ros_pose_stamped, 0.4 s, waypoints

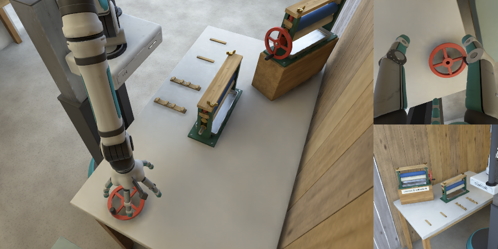R 349 -327 113, 0 0 -100, -99 -17 0, 158, tips 0 -90 147, 86 -28 146, 52 72 147, -53 73 147, -86 -28 147. Base. Camera 665 -555 928, -27 53 -80, 89 46 0
pose: {position: {x: 0.3494, y: -0.3269, z: 0.1135}, orientation: {x: -0.764, y: 0.646, z: -0.002, w: 0.000}}
gripper: {position: 0.1581}
thumb: {thumb_x: 0.0000, thumb_y: -0.0899, thumb_z: 0.1470}
index: {index_x: 0.0857, index_y: -0.0278, index_z: 0.1464}
middle: {middle_x: 0.0522, middle_y: 0.0719, middle_z: 0.1466}
ring: {ring_x: -0.0527, ring_y: 0.0727, ring_z: 0.1468}
little: {little_x: -0.0858, little_y: -0.0279, little_z: 0.1467}
base: {forward: 0.0000, left: 0.0000, turn_left: 0.000}

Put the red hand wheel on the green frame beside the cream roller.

pose: {position: {x: 0.3312, y: -0.3523, z: 0.0651}, orientation: {x: -0.763, y: 0.646, z: -0.001, w: 0.000}}
gripper: {position: 0.1488}
thumb: {thumb_x: 0.0000, thumb_y: -0.0832, thumb_z: 0.1472}
index: {index_x: 0.0766, index_y: -0.0254, index_z: 0.1467}
middle: {middle_x: 0.0469, middle_y: 0.0647, middle_z: 0.1469}
ring: {ring_x: -0.0483, ring_y: 0.0665, ring_z: 0.1470}
little: {little_x: -0.0777, little_y: -0.0256, little_z: 0.1469}
base: {forward: 0.0002, left: 0.0000, turn_left: 0.000}
